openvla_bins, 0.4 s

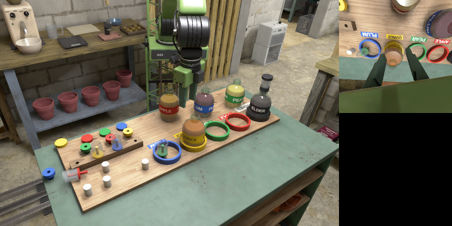R 61 -37 890, -2 82 58, 61 -45 66, 49. Base. Camera 638, 2 -82 -58

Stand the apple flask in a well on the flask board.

98 89 174 126 166 155 121 128 128 128
